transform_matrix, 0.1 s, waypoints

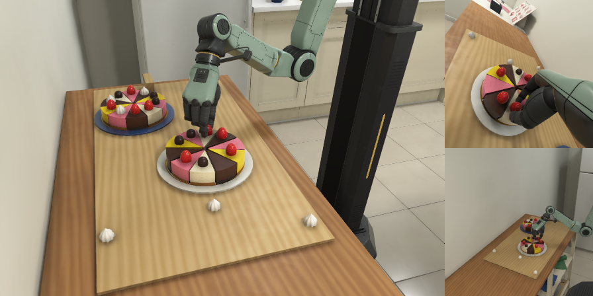R 539 221 76, 0 0 -100, 56 83 0, 11, tips 21 34 149, 21 77 150, 8 52 83, -14 50 73. Base. Camera 753 1066 579, -25 -80 -55, -96 29 1
matrix: -0.826 0.563 -0.002 0.539 0.563 0.826 0.001 0.221 0.003 0.000 -1.000 0.076; gripper: 0.011; thumb: 0.021 0.034 0.149; index: 0.021 0.077 0.150; middle: 0.008 0.052 0.083; ring: -0.014 0.050 0.073
base: 0.000 0.000 0.000

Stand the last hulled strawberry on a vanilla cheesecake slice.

matrix: -0.825 0.564 -0.003 0.539 0.564 0.825 0.004 0.221 0.005 0.002 -1.000 0.076; gripper: 0.012; thumb: 0.021 0.033 0.149; middle: 0.008 0.053 0.083
base: 0.001 0.000 0.000
